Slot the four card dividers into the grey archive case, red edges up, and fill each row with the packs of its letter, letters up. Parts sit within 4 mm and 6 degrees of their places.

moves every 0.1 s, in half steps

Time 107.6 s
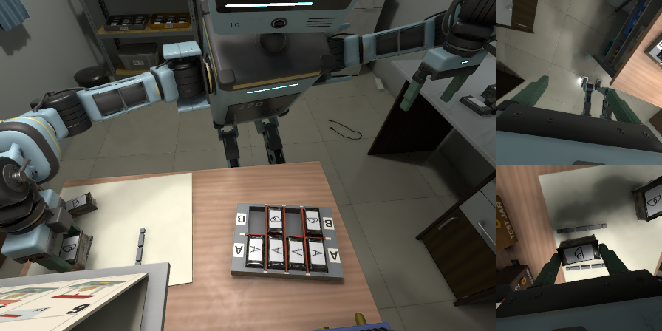C549 R408624299498600500475500597073e388591369 L609589375500600500404500471110e646568434

R605500519502508500500
R605502521500508500500
R603502521500508498500e521494477
R603500521500508498500e529490471
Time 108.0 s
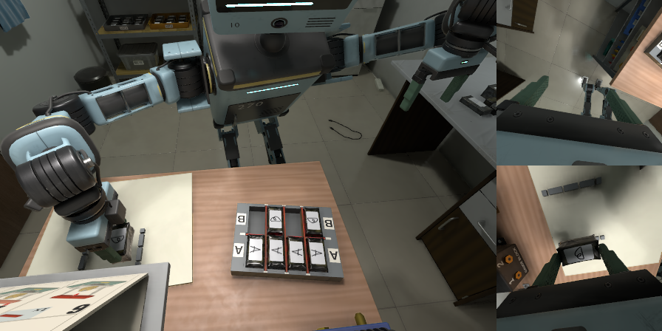C549 R434624304498600500482499598073e392591364 L609589375500600500404500471110e646568434

R601498519500510500500e533490467
R603500519500510500500e539492465
R603500521500508498500
R603500521500508498500
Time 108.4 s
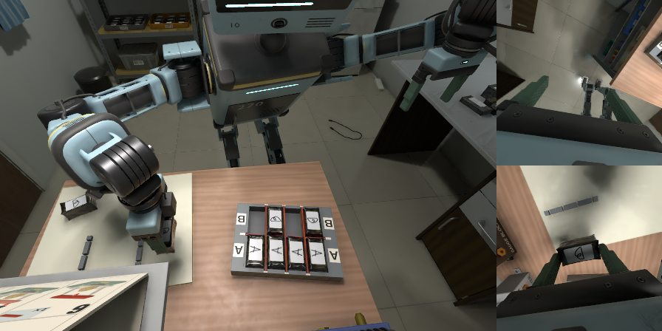C549 R457624309498600500489500599073e401589357 L609589375500600500404500471110e646568434

R601500519500510500500
R603502519502508500500
R603502521500508498500e563486466
R603502521500508498500
